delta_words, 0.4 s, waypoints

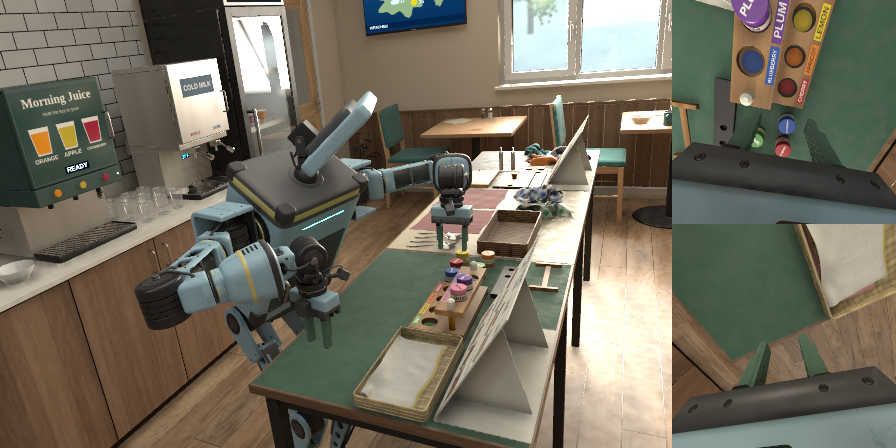R -113 636 1047, -1 100 0, 75 1 -66, 41. L 274 615 1453, -4 100 -5, -88 -1 47, 60. Base. Camera 769, -4 33 94, 99 12 0

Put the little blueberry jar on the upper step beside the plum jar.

R right 0 tipaway 0 L right 6 down 35 away 57 tipaway 1 B500500500
